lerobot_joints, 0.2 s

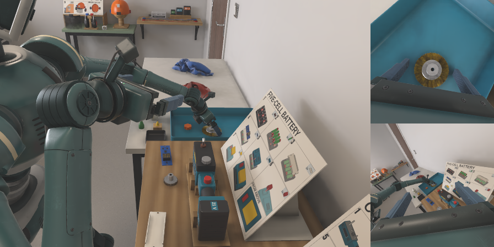R joints 53 41 -10 140 -96 74 27, 359 -84 1276, 48 84 -26, 85 -52 -12, 110. L joints 56 56 -75 64 -127 45 48, 592 511 828, 48 25 -84, 44 -90 -1, 110. Torso joints 434. Base. Camera 390 -604 1511, 6 86 -51, 100 -5 4
{"right_j1.pos": 53.2, "right_j2.pos": 41.4, "right_j3.pos": -10.2, "right_j4.pos": 140.5, "right_j5.pos": -95.7, "right_j6.pos": 74.0, "right_j7.pos": 26.7, "right_grip.pos": 100, "left_j1.pos": 56.4, "left_j2.pos": 56.0, "left_j3.pos": -75.0, "left_j4.pos": 63.9, "left_j5.pos": -126.7, "left_j6.pos": 45.0, "left_j7.pos": 47.9, "left_grip.pos": 100, "t1.pos": 434.3, "forward.pos": 0.0, "left.pos": 0.0, "turn_left.pos": 0.0}

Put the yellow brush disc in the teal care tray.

{"right_j1.pos": 53.2, "right_j2.pos": 41.3, "right_j3.pos": -10.2, "right_j4.pos": 140.5, "right_j5.pos": -95.7, "right_j6.pos": 74.0, "right_j7.pos": 26.6, "right_grip.pos": 100, "left_j1.pos": 60.5, "left_j2.pos": 58.3, "left_j3.pos": -76.6, "left_j4.pos": 70.6, "left_j5.pos": -124.7, "left_j6.pos": 51.1, "left_j7.pos": 34.9, "left_grip.pos": 63, "t1.pos": 434.5, "forward.pos": 0.0, "left.pos": -0.1, "turn_left.pos": 0.0}
